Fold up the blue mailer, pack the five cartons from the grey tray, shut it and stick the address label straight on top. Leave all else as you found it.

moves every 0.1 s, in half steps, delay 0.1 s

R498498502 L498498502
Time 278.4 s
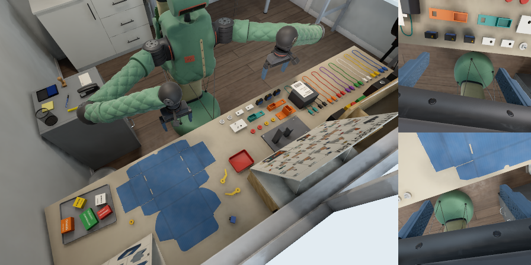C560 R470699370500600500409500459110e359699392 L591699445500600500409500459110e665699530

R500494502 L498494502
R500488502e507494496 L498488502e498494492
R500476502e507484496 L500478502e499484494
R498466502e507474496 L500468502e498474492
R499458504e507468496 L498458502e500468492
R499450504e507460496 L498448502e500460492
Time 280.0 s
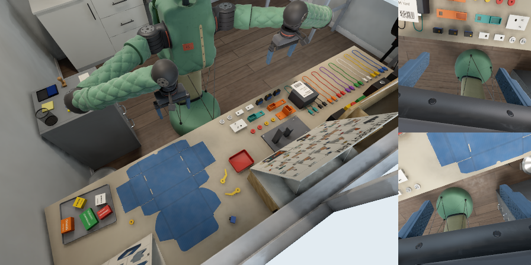C560 R470673370500600500409500459110e359673392 L591673445500600500409500459110e665673529

R499452504e507458496 L498452502e498460492
R499458504e507466496 L498458502e501466494
R498456502e507464496 L498456502e500466492
R498456500e507462496 L498456502e500462492
R498454502e507460496 L500454502e498460492
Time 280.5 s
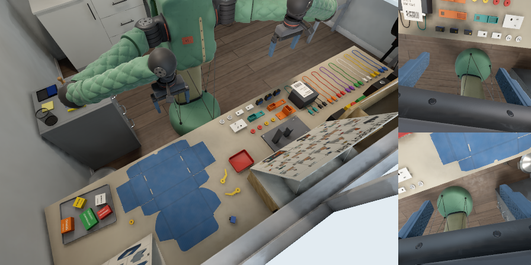C560 R470662370500600500409500459110e359662392 L591662445500600500409500459110e665662529

R498456502e509462496 L500456502e498464492
R500462502e509468494 L498462502e498470492
R500458502e509466494 L498458502e498466492
R501456504e509464494 L498456502e498464492
R499456504e507464496 L499458504e501466494
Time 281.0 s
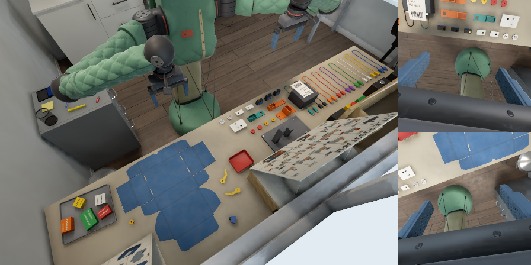C560 R470652370500600500409500459110e359652392 L591651445500600500409500459110e665652529

R498456502e507462496 L499456504e501464494
R498454502e507460496 L498454502e501462494
R498458502e507462496 L498458502e498462492
R498468502e507470496 L498468502e501472494
R498478502e507480496 L500478502e501482494
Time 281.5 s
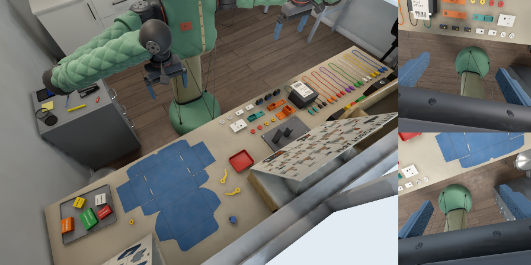C560 R470641370500600500409500459110e359641392 L591640445500600500409500459110e665641530

R500488502e507490494 Le499492494
L498496502
L498496502
hold
hold
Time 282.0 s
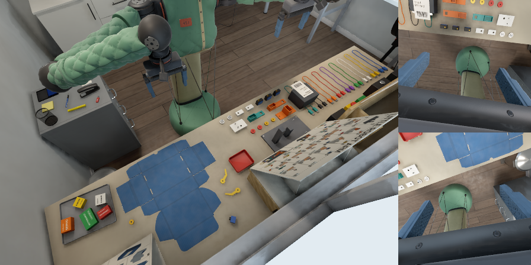C560 R470639370500600500409500459110e358638392 L591638445500600500409500459110e665638530

R499494504
R499492504 L498492502
R498484502e509492494 L498484502e498492492
R498474502e509482496 L498474502e501480494
R498464502e509470496 L498466502e501472494
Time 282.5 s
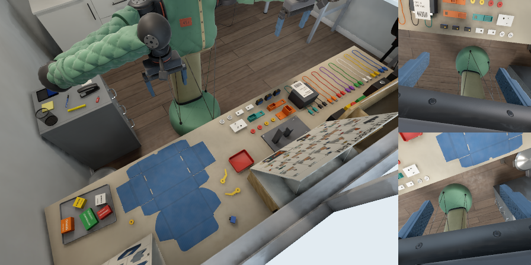C560 R470637370500600500409500459110e358637392 L591636445500600500409500459110e665637530

R499458504e509464496 L499458504e500468492
R501448504e511456493 L499448504e498458490
R500440502e513452493 L498440502e497452488
R498438502e513452493 L498440502e497452488
R498442502e511454493 L500444502e497454488
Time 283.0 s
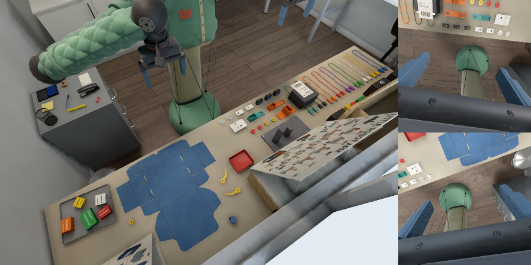C560 R470625370500600500409500459110e359626392 L591624445500600500409500459110e665626530

R499446504e511454493 L500446502e498456490
R500450502e509456494 L498448502e498458490
R500450502e509456494 L498450502e498458490
R498450502e509456494 L498450502e498456492
R499450504e509458496 L499450504e500456492
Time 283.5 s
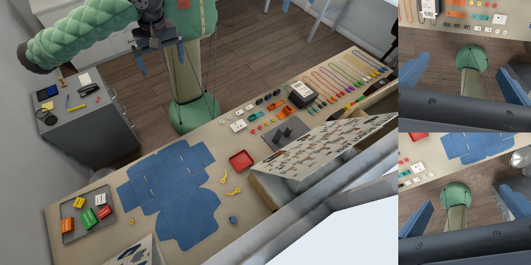C560 R470612370500600500409500459110e359613392 L591611445500600500409500459110e665613529

R499450504e509456494 L499448504e498458492
R499448504e511456493 L498448502e498458490
R498452502e511458493 L498452502e498460490
R500450502e511458493 L498450502e498458490
R498452502e511458493 L498452502e498460490
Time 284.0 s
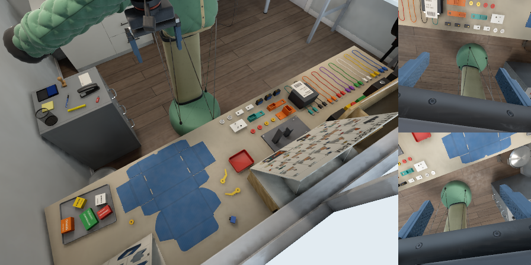C560 R470599370500600500409500459110e359601392 L591599445500600500409500459110e665601529

R499450504e511458493 L498450502e498460490
R499454504e511460493 L499454504e498462490
R498452502e511458493 L499454504e498460492
R498450502e511456493 L498452502e498458492
R498452502e511458493 L498452502e498460490
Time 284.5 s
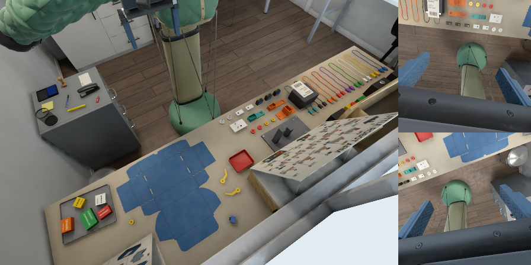C560 R470588370500600500409500459110e359589392 L591587445500600500409500459110e665589530

R499456504e511462493 L498456502e498464490
R501460504e509464494 L498460502e498466492
R500466502e509468494 L500468502e498470492
R498478502e509478494 L499478504e499480494
L499488504
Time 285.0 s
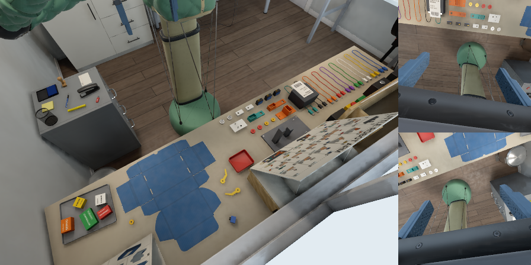C560 R470579370500600500409500459110e359578392 L591578445500600500409500459110e665578530

R499496504
hold
hold
hold
hold
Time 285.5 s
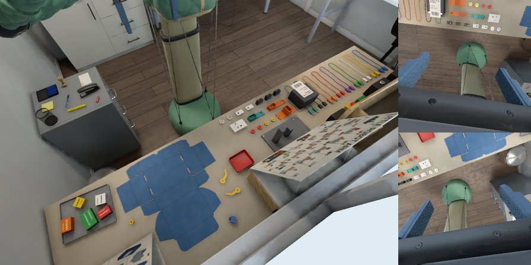C560 R470578370500600500409500459110e358577392 L591577445500600500409500459110e665577530

B501496501
B503489503
B506480505
B508472506
B510464508
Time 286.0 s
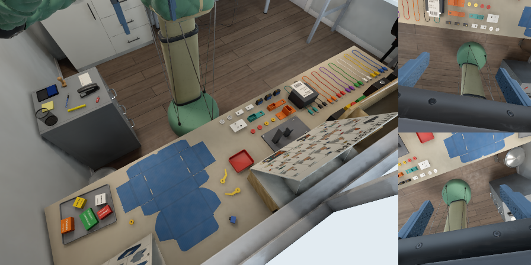C560 R469577367500600500409499458110e356577388 L589577443500600500409500458110e662577529

B513456510
B515451511
B516447512
B516444513
B516444513
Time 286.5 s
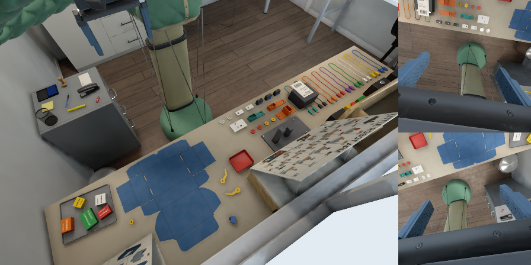C560 R455578349500600500411500455110e344577369 L572577430500600500411500455110e645577520

B516444512
B516445512
B515448512
B514454510
B512461508
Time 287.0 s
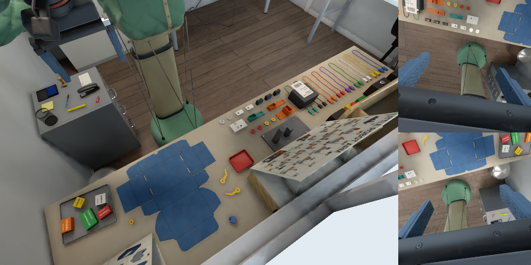C560 R442578330500600500413500451110e330577344 L555577415500600500413500451110e624577509

B510466507
B507475506
B504485504
B502494501
hold
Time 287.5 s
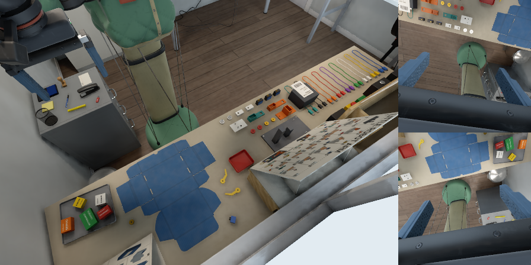C560 R436578320500600500414500449110e324577330 L548577408500600500414500449110e613577503

hold
hold
hold
hold
hold
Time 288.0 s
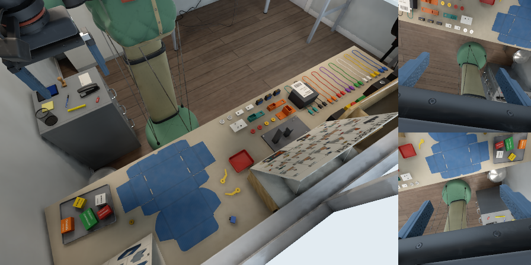C560 R437578321500600500414500449110e323577330 L548577409500600500414500449110e613577501

hold
hold
hold
hold
L500500502
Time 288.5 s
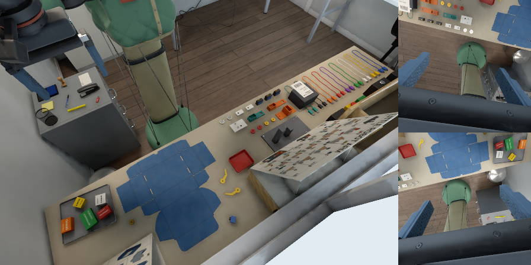C560 R436578320500600500414500449110e323577330 L548577408500600500414500449110e613577502

L498508492
L495524479500498500500
L492542463500496498500
L490562449500494498500
L488580437500492498500
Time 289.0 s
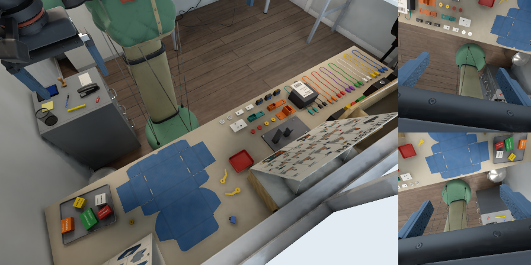C560 R436578320500600500414500449110e323577330 L547584403501600500415501448110e612579498

L484602428500492498500
L478622421497494497500
L471642416497494495500
L465658418495494495500
L456668422494494493500e473582426
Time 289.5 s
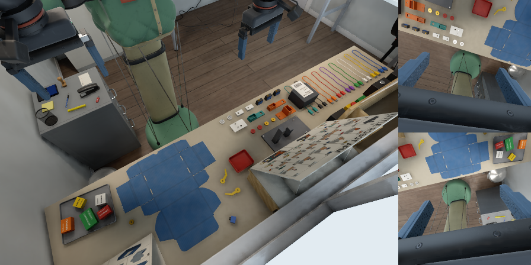C560 R436578320500600500414500449110e323577330 L542615382503600500418503442110e610592484

L447680428494496493500e469588429
L438684436492498494500e464590430
L433684448490500494500
L425680460490502494500
L420674471490506494500
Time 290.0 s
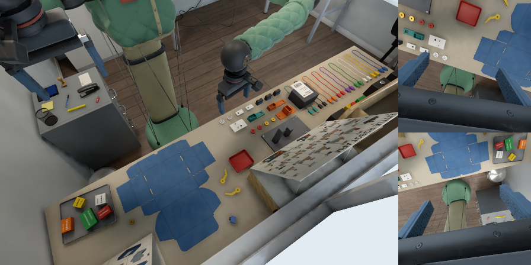C560 R436578320500600500414500449110e323577330 L527662365509599495420504440110e602613468

L416664482491508496500e451592454
L416648492489508496500e450586462
L418634500489508498500e452582470
L421618506490508500500e453574474
L432594507492506500500e458560479
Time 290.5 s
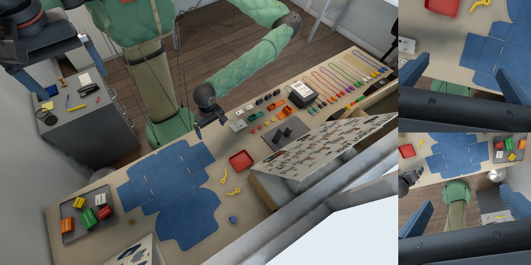C560 R436578320500600500414500449110e323577330 L506702361511599487416503445110e590637457

L441576509494506499500e463550482
L457554510494506501500
L469534509
L487514505498502500500
L497502503
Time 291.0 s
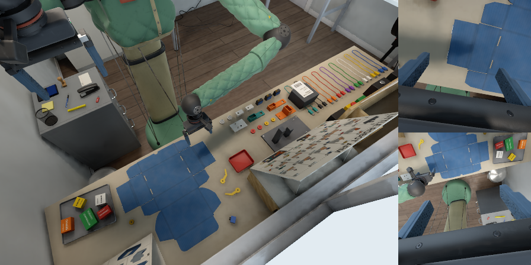C560 R436578320500600500414500449110e323577330 L494717362511598483414500449110e583648455

hold
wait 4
L499494504
hold
hold
hold
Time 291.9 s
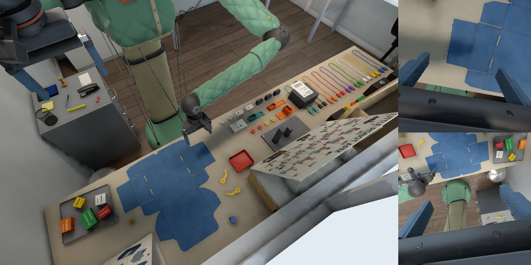C560 R436578320500600500414500449110e323577330 L494718362511598482414500449110e582648454

hold
R503500505502500500500
R506504509503502497500
R511510512507504494500
R514514515508506492500
R519518518512508489500e502518498
R522520524516510488500e500516500
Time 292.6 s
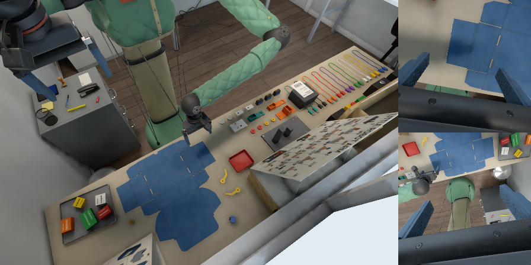C560 R438580322504600504413505452110e323579330 L494718362511598483414500449110e582648454

R527522527519512485500e498520500 Le499502494
R530526532523514484500e498528498
R535524535527518482500e496526501 L502492502e497492495
R536530539531520483500e494532501
R536528541535524482500e496538501
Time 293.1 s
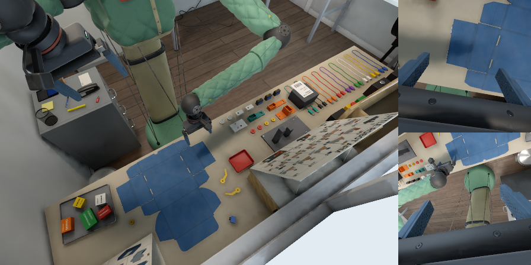C560 R445587328518596521410524465110e320582331 L494717362511598482414500449110e582647454

R540520542541526480500e492530502
R540520542543530482500e489534507
R542514540549534483500e489538507 Le495504495
R544506539554536484500e487538507
R542506533559538487500e489546507
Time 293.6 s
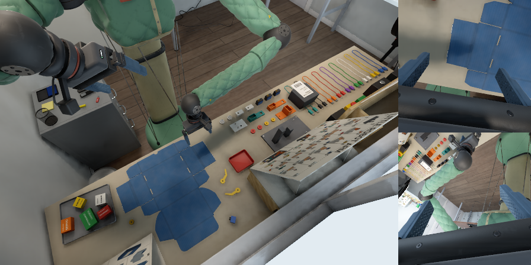C560 R455593337540579546411545501110e315590333 L494717362511598482414500449110e582647454

R543496527563542488500e488540509
R541496517566544491500e480540513
R541492507572548494500e479540515
R536490494577548497500e481538515
R532496478580548498500e481538515
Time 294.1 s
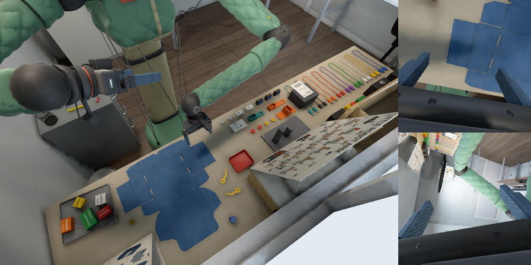C560 R465593342564547561423538552110e309599337 L494717362511598483414500449110e582648454

R528502463584550501500
R523506448587552503500
R516518435589552504500
R509532424592552508500
R499548416594552507500
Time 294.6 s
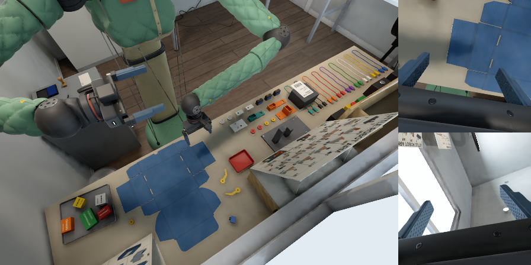C560 R472595331591503541461474588110e301607342 L494718362511598483414500449110e583648454

R490564410594552509500
R479586406595554511500
R467602409595556511500
R454622416595556511500
R442636427593556512500
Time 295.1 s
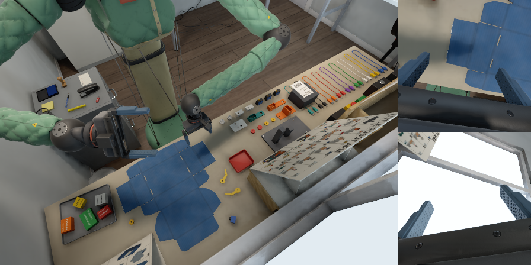C560 R469611309600496499497415553110e293613349 L494718362511598482414500449110e583648454

R430648438589558513500
R420656455587558515500
R407664472586560515500
R401662488582560516500
R398660503580562517500
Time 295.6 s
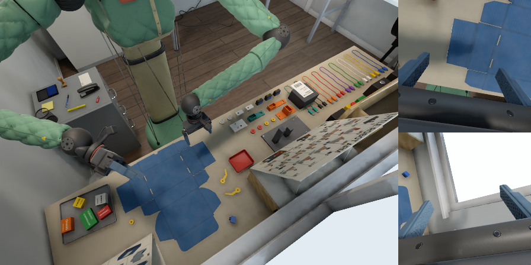C560 R450652292584530455513408463110e285615357 L494717362511598483414500449110e583648454

R396650513577562515500
R399636523573564512500
R405620526566564512500
R416600527559562509500e505528505
R430580526553560506500
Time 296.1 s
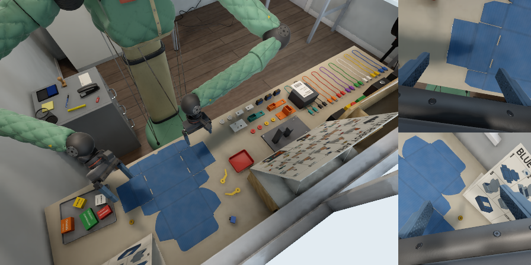C560 R423690294550571451484453413110e280617361 L494718362511598483414500449110e583648454

R440570526546556506500
R452554523538552506500
R458546522534548505500
R466538520530544504500
R470532519525540502500
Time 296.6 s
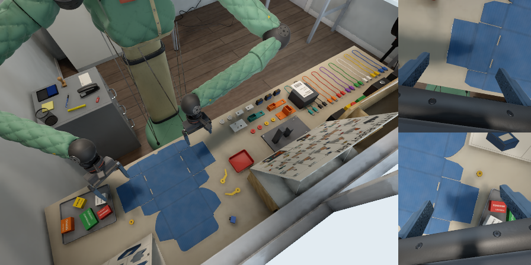C560 R409707300528589464446483418110e281621363 L494718362511598483414500449110e583648454

R473526518523536503500
R477520517519532504500
R481516517515526505500
R483514516513522503500
R489510513511518504500e512522497
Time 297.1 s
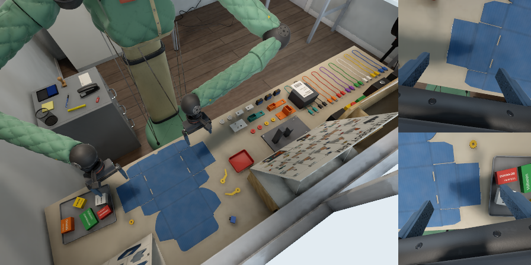C560 R401716304515596477420498440110e282624363 L494718362511598483414500449110e583648454

R492506510507514503500
R495502507504508501500
R497500505502504502500
hold
hold
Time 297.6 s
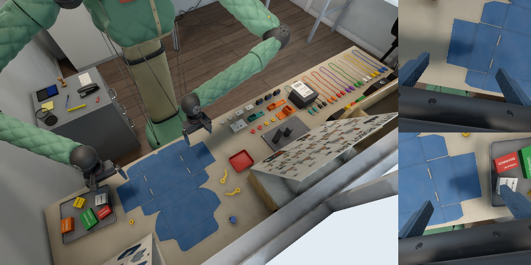C560 R399718306511598482414500449110e282626363 L494718362511598483414500449110e583648455

hold
hold
hold
R501494504
R499492506
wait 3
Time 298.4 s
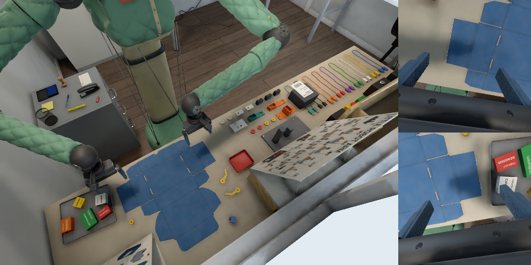C560 R399718306510598482414500449110e282625363 L494718362511598483414500449110e583648454

R503532497504500501476 L504534499503500503476
R505568495509500504500 L508570498508500506500
R505588495514500507500 L510590498512500508500e477534497
R504588491514502507500 L509586494512500509500e476530493
R504586491512500508500 L509586496510500510500e474532494
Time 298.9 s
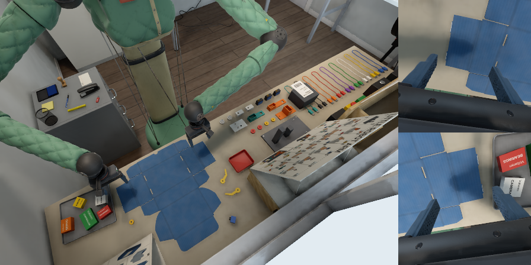C560 R400729305508599488414501449086e287632361 L495729362507599487414500449086e580653455

R503584495512500506500 L510586498510500508500e472534494
R503584497512500506500 L510586498510500508500e469534491
R503578495512500506500 L508580498510500508500
R503550497507500505500 L506550501507500505500
hold
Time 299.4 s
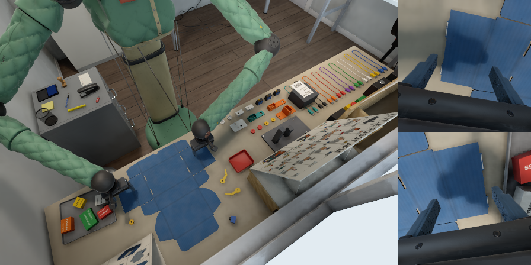C560 R400752302503600500414502449086e298645359 L497752360499600498414498449086e574661455

hold
L501496504498500500500
L500496502
R500500502 L500500502
R500510502 L500510500
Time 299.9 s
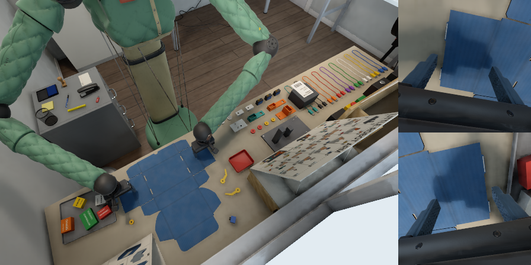C560 R401755302502600501414502449086e299647359 L497755360499600499414498449086e574662455

R498520502 L500522502
R498522502 L500522502
R500518502 L500518502
R502514502 L498514502
R500512502 L499514504
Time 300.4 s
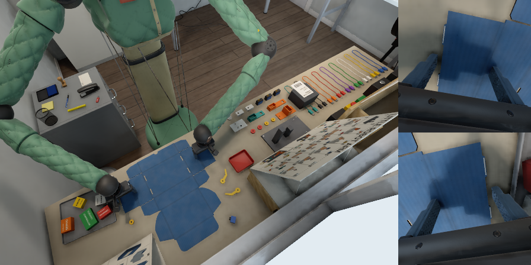C560 R400760302502600501414502449086e300649359 L497759359499600499414498449086e572664455

R500512502 L499512504
hold
hold
R500514502498500502480 L499514504502500500480
R500516502 L499516504
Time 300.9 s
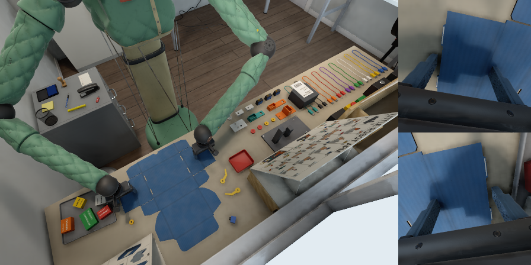C560 R400760302502600501414503449086e301649359 L497760359498600498414497449086e571665455

R500520502 L499520504
R496526501 L503526505
hold
hold
hold
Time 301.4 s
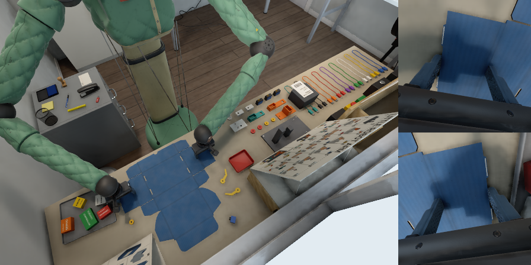C560 R400760302503600501414503449074e302650359 L497760359497600498414497449073e571665455

R501520504492500512500 L501520504508500488500e481500471
R501516504486500522500 L501516504514500478500e473496453
R501512506484500528500 L499512504516500472500e464494442
R503510505484500530500 L499512504518500471500
R504510507481500533500 L498510502519500467500
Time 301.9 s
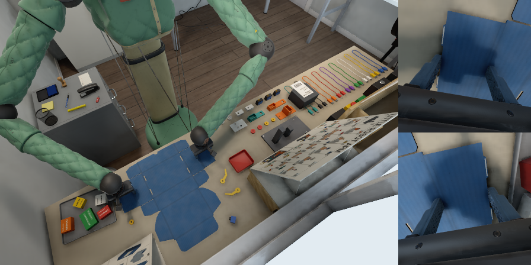C560 R400759302493600496414492449074e303651358 L497759359507600503414507449073e569663449

R506508507479500535500 L497508503521500465500
R508506508478500538500 L494506501522500462500
R509506510478500538500 L494506499524500462500
R510506510478498538500e565528481 L492506500524500462500
R511506512479498535504 L491504498521500465504
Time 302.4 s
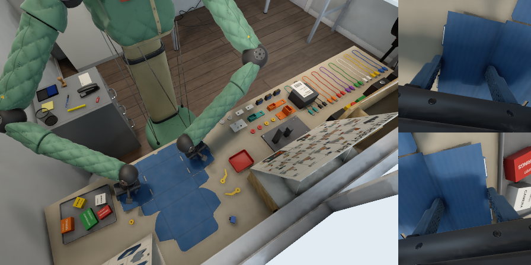C560 R401755302465591479421459454072e313654354 L496756359535591521422540453072e557661434

R510498510484498530500 L492498500516500472500
R509492510490498521500 L494492501512500479500
R506494509496498511500 L497494503506500488500
R504498507499498504506 L498498502501500496506
L499500504e492496492
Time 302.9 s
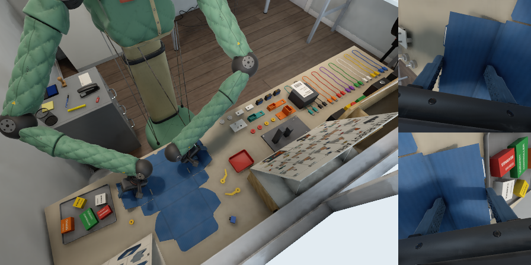C560 R403753303446578468433437461069e322657351 L495753358554577533434563460068e546660424

hold
R504500507500500500509
hold
R506500507502500498500
hold
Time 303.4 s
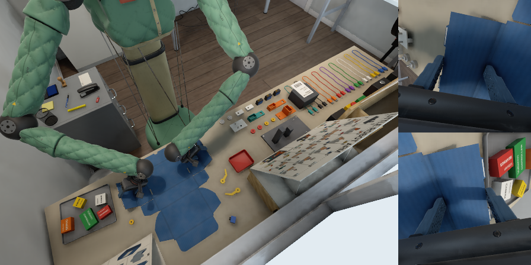C560 R403752303445577468434436461067e322657351 L495753358554577532434563460067e546659423

hold
R499504504509500486519 L501502506493500514519
R494506501517500474500 L506506509486500528500
R499512504519500467500 L508508508479500534500
R498514502519500467500 L508508506479500534500
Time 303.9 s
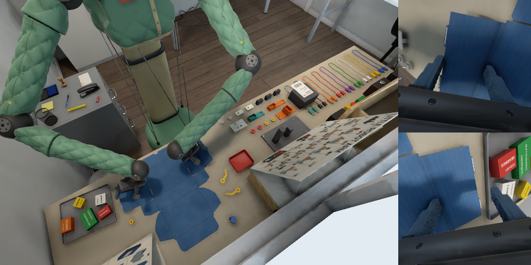C560 R401752302452583472428444458083e317655352 L495753359548583529429555457073e551659427

R498516502521500465500 L503516505479500534500
R496514501521500466500e467484509 L505514505481500533500e542508550
R494514501519500467500 L505512505480500531500
R496512501518500469500 L505512505482500531500
R496510501517500467500 L503512505480500531500
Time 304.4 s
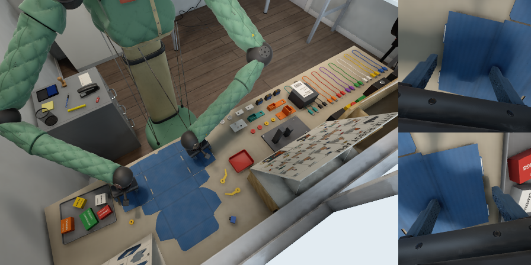C560 R401756302479597488417476451086e307651356 L497756359521597512417524450086e565661442

R501510504518500469500 L500512502480500531500
R508508506513500477500 L493510497485500524500
R514506509507500486500 L487508495491500514500
R514496509495500507500 L488494492505500493500
R512480508485500524500 L488480494515500476500e464484432
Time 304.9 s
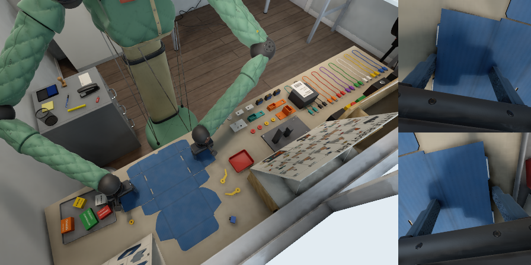C560 R401759303500600500414500449086e301650359 L496759359500600499414499449086e571665454

R517464512485500524500 L482464492515500474500
R527456519491500514500 L472456486509500484500
R543452527500500500500 L461452480500500502500
R555454535508500488500e516500490 L449454473491500514500
R565464543512498479500e515504493 L437464467486502522500
